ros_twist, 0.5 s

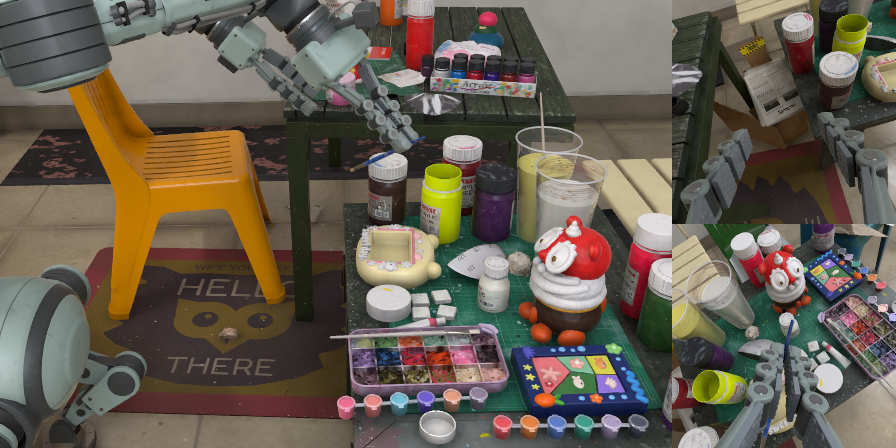R 746 12 239, 63 -20 -75, -62 -71 -34, 3. L 621 329 177, 75 -7 -65, -9 -100 0, 69. Camera 658 -894 631, 0 87 -50, 100 -1 -1

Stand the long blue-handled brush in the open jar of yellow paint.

right_twist: {linear: {x: 0.118, y: 0.165, z: 0.070}, angular: {x: -0.59, y: -0.61, z: 0.82}}
right_gripper: {position: 0.000}
left_twist: {linear: {x: 0.000, y: 0.000, z: 0.000}, angular: {x: 0.00, y: 0.00, z: 0.00}}
left_gripper: {position: 0.069}
